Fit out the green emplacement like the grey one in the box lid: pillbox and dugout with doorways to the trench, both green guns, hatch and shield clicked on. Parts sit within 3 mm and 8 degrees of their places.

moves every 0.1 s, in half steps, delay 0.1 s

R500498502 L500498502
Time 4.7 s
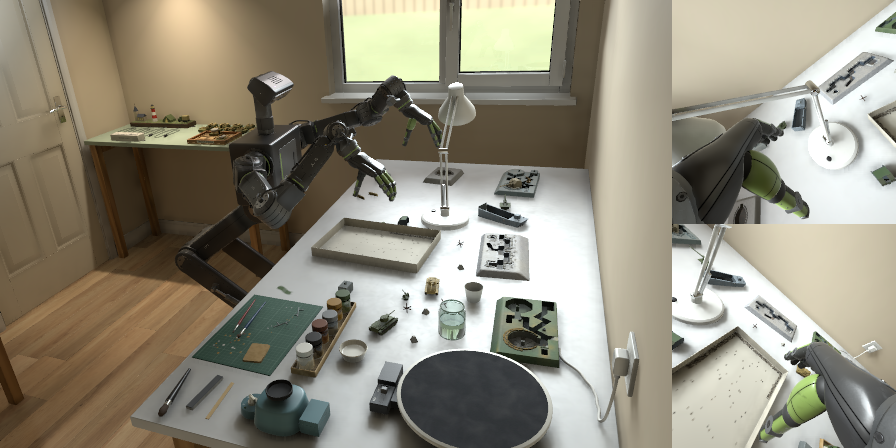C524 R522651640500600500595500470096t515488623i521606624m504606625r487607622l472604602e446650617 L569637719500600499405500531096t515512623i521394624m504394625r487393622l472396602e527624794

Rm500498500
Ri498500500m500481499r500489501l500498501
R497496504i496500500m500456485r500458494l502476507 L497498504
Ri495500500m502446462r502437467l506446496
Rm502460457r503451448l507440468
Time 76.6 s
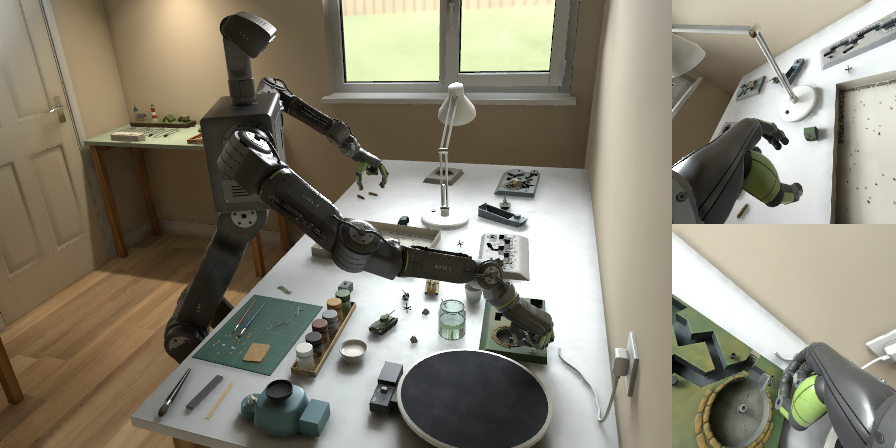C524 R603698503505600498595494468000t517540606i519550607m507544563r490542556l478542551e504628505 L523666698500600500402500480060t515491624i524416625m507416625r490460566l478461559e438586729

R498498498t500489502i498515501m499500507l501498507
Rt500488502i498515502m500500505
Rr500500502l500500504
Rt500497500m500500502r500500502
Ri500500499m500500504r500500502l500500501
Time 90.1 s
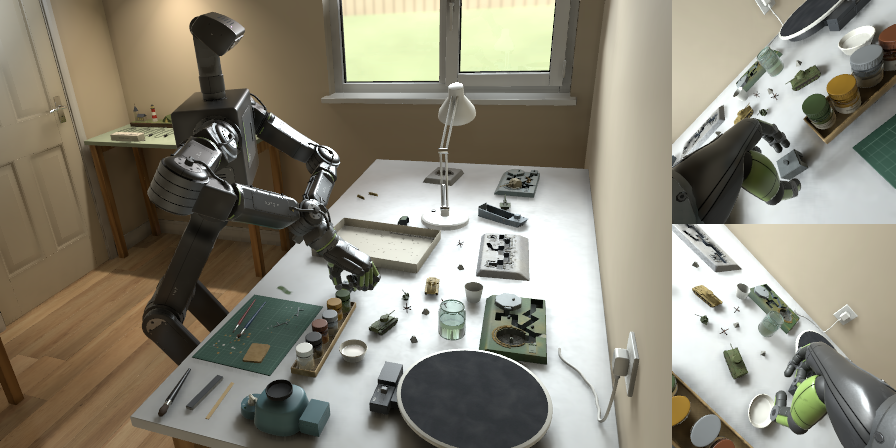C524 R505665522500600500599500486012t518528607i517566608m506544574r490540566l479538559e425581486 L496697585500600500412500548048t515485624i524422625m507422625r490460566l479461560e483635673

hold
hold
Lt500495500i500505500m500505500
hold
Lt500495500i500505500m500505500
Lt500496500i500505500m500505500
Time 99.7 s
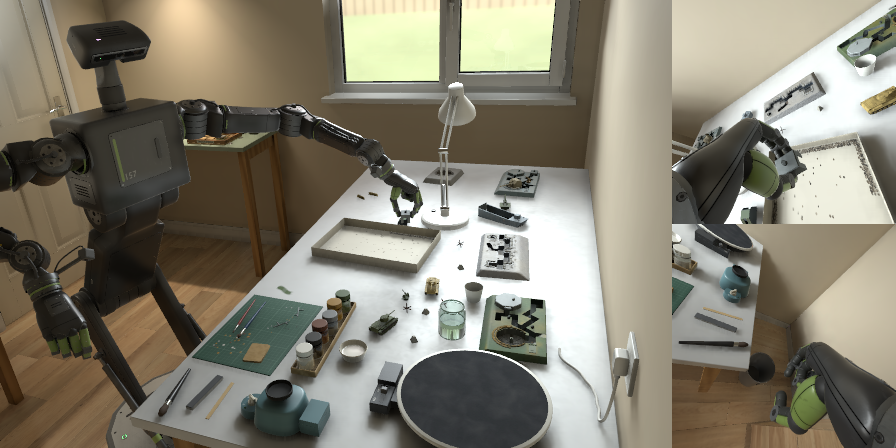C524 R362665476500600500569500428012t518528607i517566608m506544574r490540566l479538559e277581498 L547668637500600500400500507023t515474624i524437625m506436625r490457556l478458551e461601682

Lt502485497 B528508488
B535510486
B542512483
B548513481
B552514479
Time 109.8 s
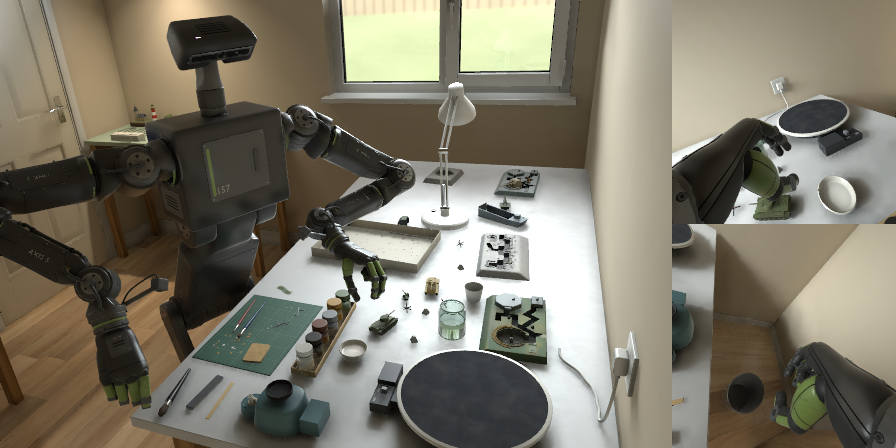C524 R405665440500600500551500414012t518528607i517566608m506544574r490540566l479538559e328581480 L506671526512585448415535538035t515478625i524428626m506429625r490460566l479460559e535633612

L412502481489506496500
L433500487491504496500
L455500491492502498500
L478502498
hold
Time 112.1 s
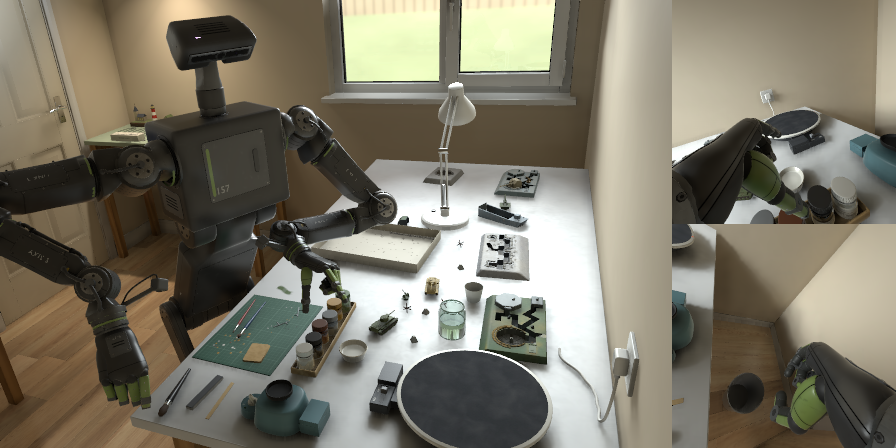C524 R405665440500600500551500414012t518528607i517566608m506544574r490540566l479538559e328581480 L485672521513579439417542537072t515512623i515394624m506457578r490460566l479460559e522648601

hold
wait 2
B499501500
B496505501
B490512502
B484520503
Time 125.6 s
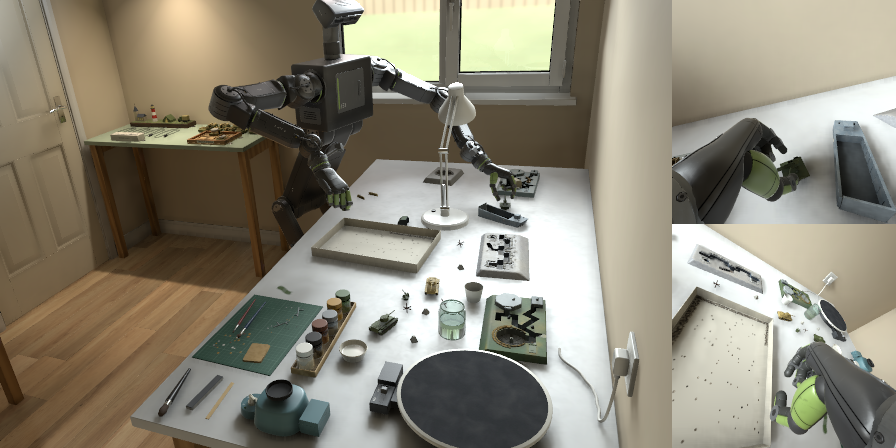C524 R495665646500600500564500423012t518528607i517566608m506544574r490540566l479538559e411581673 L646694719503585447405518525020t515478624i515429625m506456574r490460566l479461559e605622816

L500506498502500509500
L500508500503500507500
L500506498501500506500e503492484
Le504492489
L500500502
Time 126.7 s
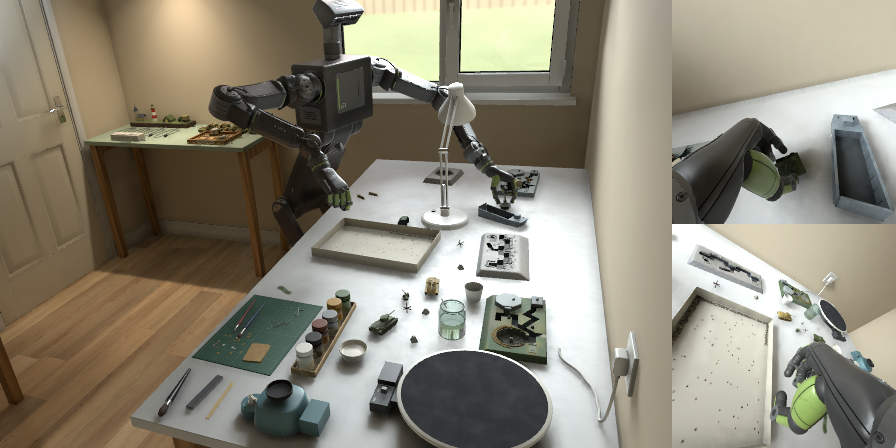C524 R495665646500600500564500423012t518528607i517566608m506544574r490540566l479538559e411581673 L646696718496586449404510525020t515478624i515429625m506456574r490460566l479461559e606620813

Lt500496500i500505500
Lt500496500i500505500
Lt500496500i500505500
Lt500496500i500505500
Lt500496500i501505500
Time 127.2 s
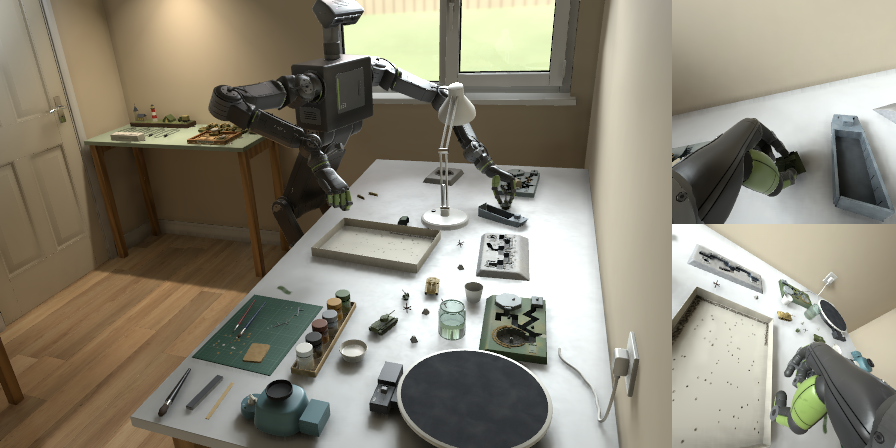C524 R495665646500600500564500423012t518528607i517566608m506544574r490540566l479538559e411581673 L646696718496586449404510525009t515470624i515437625m506456574r490460566l479461559e606620813

Lt500496499i501504499r500500499
Lt501490497i502510496m500500497r500500497l500499498
R500498502 Lt501484495i502516494l501500497
Lt502483494i502515494m500500497r500500497l501499497
L497496504500500498500m500500497r500500497l501499498
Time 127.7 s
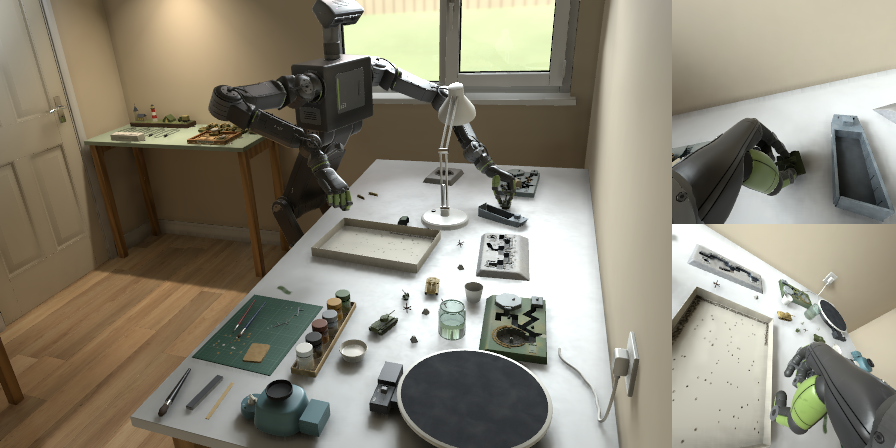C524 R495665646500600500564500423012t518528607i517566608m506544574r490540566l479538559e411581673 L646696718496586449404510525006t514470625i516441625m506456572r490460564l479461557e606620813

L489490506498500491500m500500497r500500497l500500498
L474484509495500483500t502485495i502512496m500500497r500500497l500500498
L448484514494500476500m500500497r500500497l500500498
L427486520493500474500
L414488522493500482500i502513495m500500497r500499498l500499498e482526537
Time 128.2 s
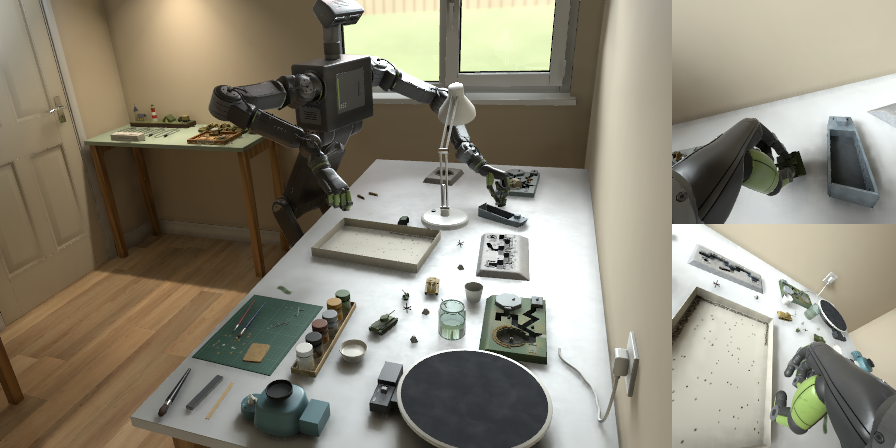C524 R495666646500600500564500423012t518528607i517566608m506544574r490540566l479538559e411581673 L640694719506585447406522525002t514467624i516443624m506456568r491460560l479460554e604624818

L409492525496500491500e488516528
L407496524m500500497r499499498e487516524
L407498524e486518520
L407496524498500498500m500499498r499499499l500499499e485518515
L407498524e484522511
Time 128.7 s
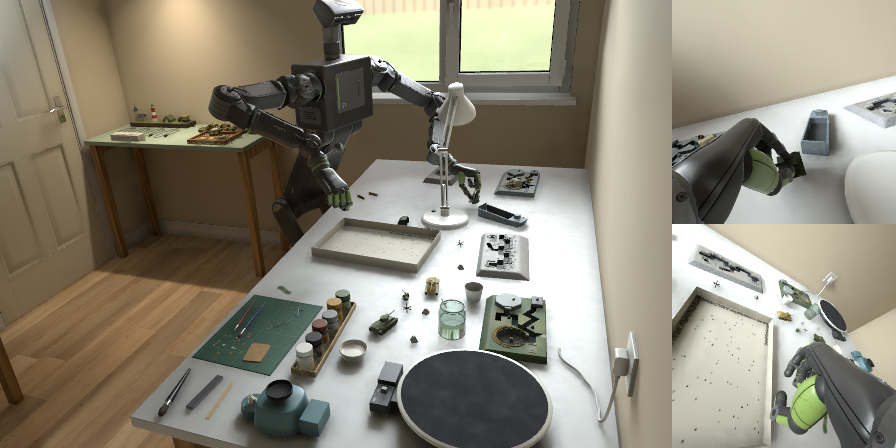C524 R495665646500600500564500423012t518528607i517566608m506544574r490540566l479538559e411581673 L619692725514582445408531524002t514467624i516443624m506456564r490459557l479459552e600629827

L407498524e482524509
L407498524500502500500t503486496r500498499e482524507
L409496525500506500500e482522509
L411496527502512502500e486516511
L413496530503520507500e492504519
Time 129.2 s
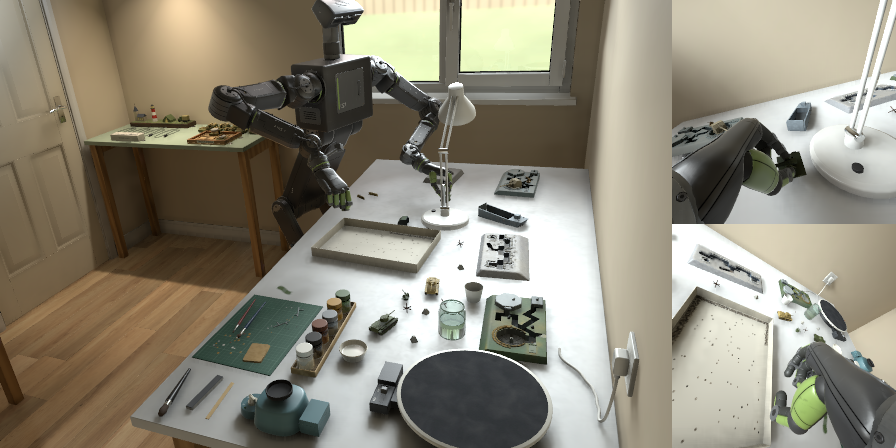C524 R494666646500600500564500423012t518528607i517566608m506544574r490540566l479538559e411581673 L591692732513582444409532525003t514467624i516443624m506455563r490457556l478458551e595636829

L415496530502528509500e497494524
L418494531504538509500e504482529
L421494529506544511500e513474529
L428494522506548509500e516470522
L436496514506548509500e518468514
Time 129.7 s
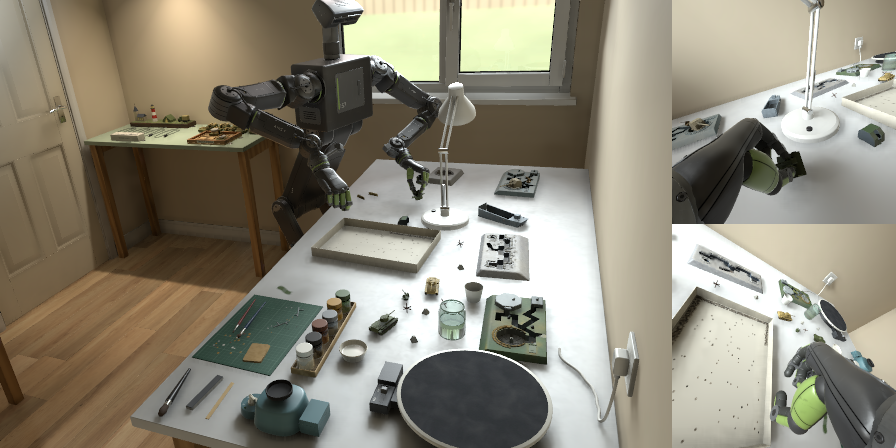C524 R494666646500600500564500423012t518528607i517566608m506544574r490540566l479538559e412581673 L566691740491584447418524552003t514467624i516443624m506455563r490457556l478458551e595633836

L445498508507548507500e520468502
L453498501507550505500e524468491
L458500498507550505500e527468479
L460500496505548505500e527468467
L460500494505546505500
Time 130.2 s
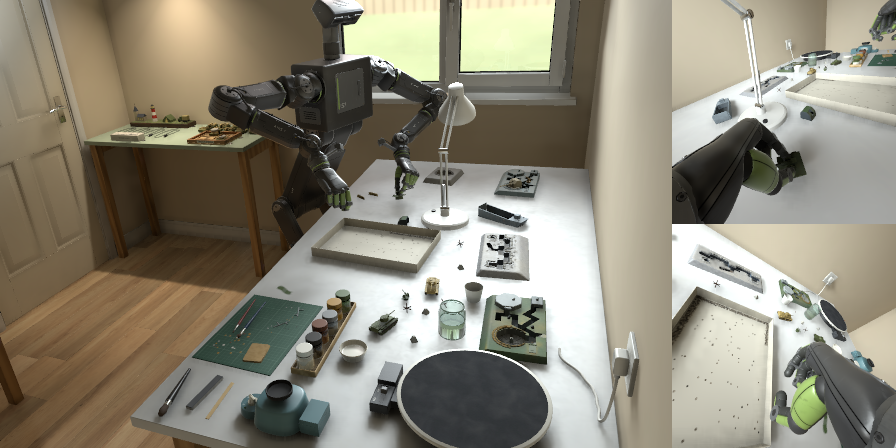C524 R494666646500600500564500423012t518528607i517566608m506544574r490540566l479538559e411581673 L550690742465586463450516585003t514467624i516443624m506455563r490457556l478458551e601625835

L464500495507544505500
L472498497505534503500
L482498498502522502500
L489498502502512502500
hold
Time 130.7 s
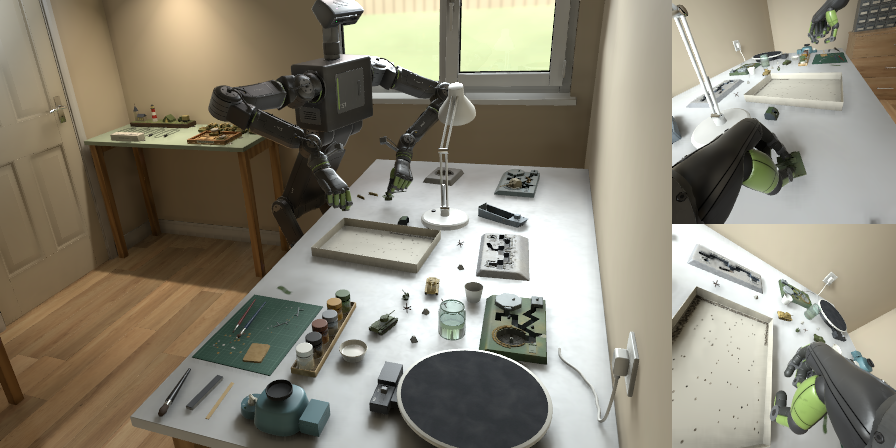C524 R495666646500600500564500423012t518528607i517566608m506544574r490540566l479538559e411581673 L541691741452586482482511598003t514467624i516443624m506455563r490457556l478458551e607618824

hold
hold
hold
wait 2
L498504500505500497500
L498510498509500496500
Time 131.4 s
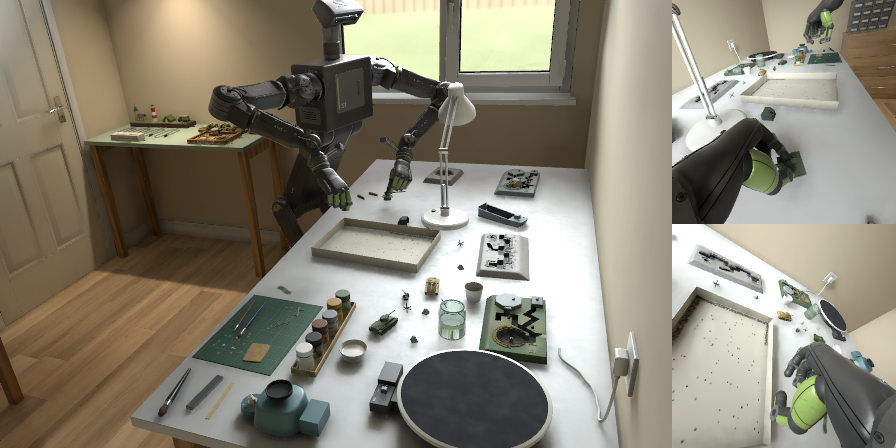C524 R495665646500600500564500423012t518528607i517566608m506544574r490540566l479538559e411581673 L541691741452586484483509598003t514467624i516443624m506455563r490457556l478458551e607617823

L497512495511500494500
L498514498511498494500
L498514498511500494500
L498514502509500496500i502514494
L500512502505500497500
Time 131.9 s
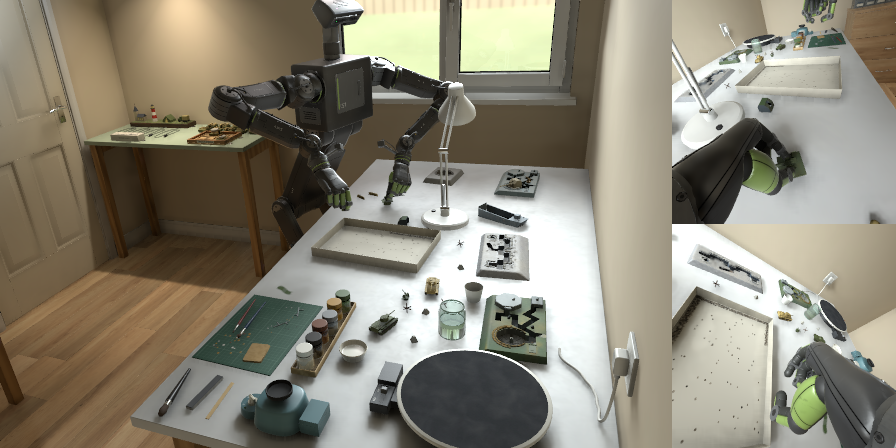C524 R494666646500600500564500423012t518528607i517566608m506544574r490540566l479538559e411581673 L540695740456589492483501599003t514467624i516443624m506455563r490457556l478458551e608616813

L500512502
L500508502
hold
hold
Rt500500501i500501502
Rt500494509i498508511
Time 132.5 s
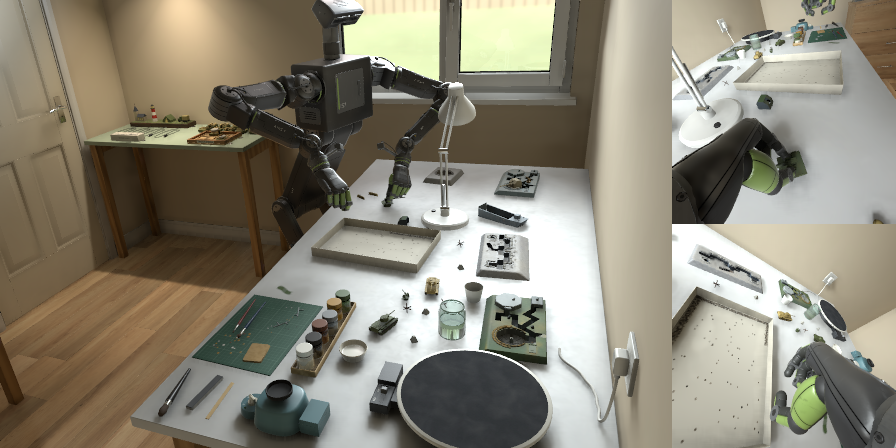C524 R494665646500600500564500423012t518528607i517566608m506544574r490540566l479538559e411581673 L540697740457590494483499599003t515467624i516444624m506455563r490457556l478458551e608616811

Rt501479517i497523517
Rt500469515i498531513 Lt501486496
Rt498469506i500525504
Ri501515498
Rt498490498
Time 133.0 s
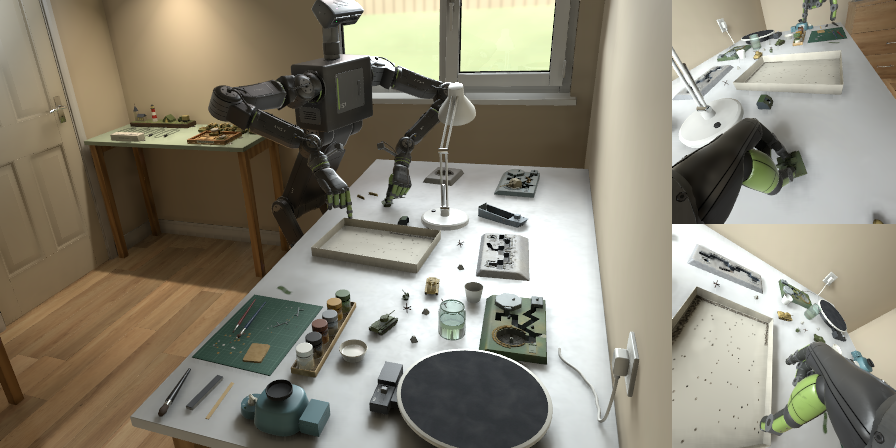C524 R494665646500600500564500423064t517494624i515601625m506544574r490540566l479538559e411581673 L540697740457590494483498599003t515467624i516444624m506455563r490457556l478458551e608616811

hold
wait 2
Rt499504502i500498501 Lt500487496i502513495
Rt500518502i500489502 Lt500494498i501506498
Rt500517501i500489501 Lt500501500i500499500
Rt500511500i500487500 Lt500503500i500498500
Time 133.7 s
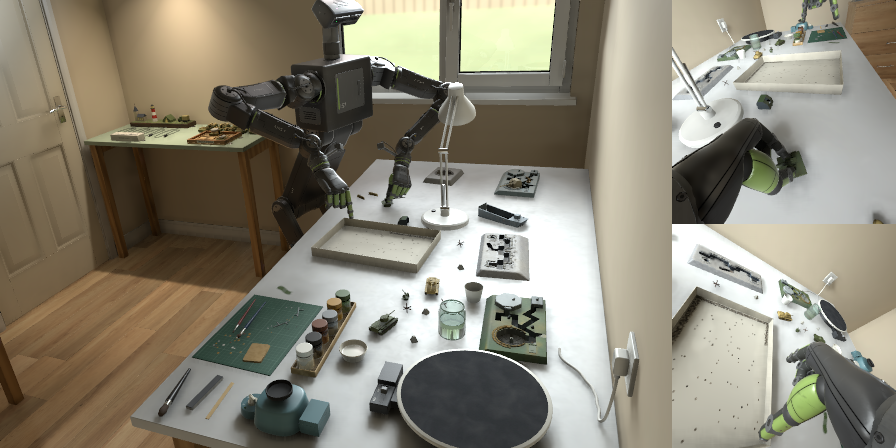C524 R494666646500600500564500423065t515492624i515601625m506544574r490540566l479538559e411581673 L540697740457590494483498599003t515467624i516443624m506455563r490457556l478458551e608616811

Rt500505500i500489500 Lt500505500i500496500
Rt500502498i500487500 Lt499509500i499491500m500500502r500501502l500501501
Rt500501498i500487500 Lt499510501i499489501m500502506r500502506l500501503
Rt500508499i500488500 Lt499510501i499489501m500503506r500501504l500501503
Rt500511500i500495500 Li499491501m500500505r500502506l501502505
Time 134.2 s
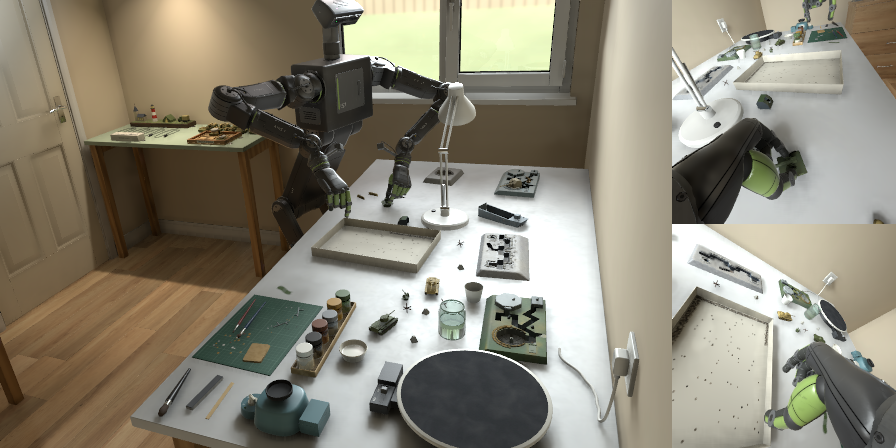C524 R495665646500600500564500423041t515506625i515580625m506544574r490540566l479538559e411581673 L540697740457590494483499599014t515473624i516435624m506455565r490458558l478459552e608616811

Rt500511500i500495500 Lm500499504r500501505l501501503
Rt500510500 Lt500498500i500501500m500500505l500500503
Rt500501500i500494500l500501500 Lt500497500i500504500r500500502l500500502
Rt500499500i500499500 Lm500500502
Rt500501500i500498500 Lt500498500l501500501
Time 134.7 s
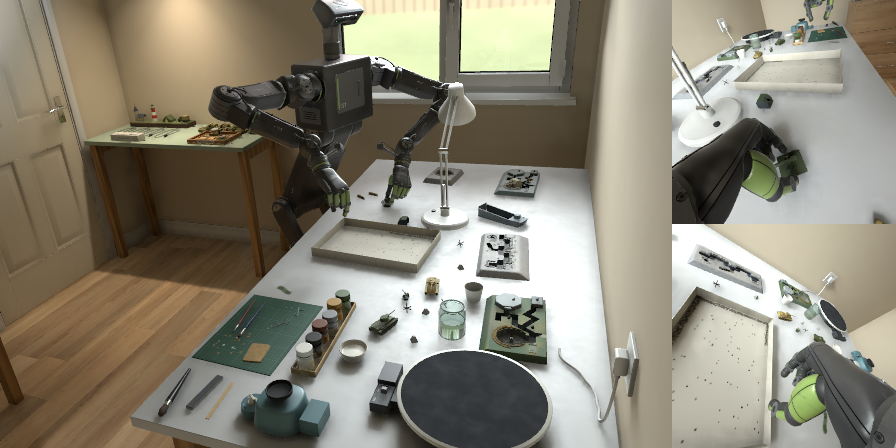C524 R495665646500600500564500423023t515520624i515571625m506544574r490540566l479539559e411581673 L540698740457590494483499599020t515478624i515428625m506457573r490460565l478460558e607617811

Rt500508499i500494499m500500499r500501499l501500499 Lm500500501l501500501
R507498514500490500500t500501500i499500500m500500501r500500501l500500501 L507484504e507480495
R517500530500478500500t500501500m500500501r500500501l500500501 L517466505t501494499i501506499m500500499
R529504549500464500500i500504500 L531456518501498494500t501500500i500501500m500499500
R540506563500450500500 L548454536502494488500t500501500
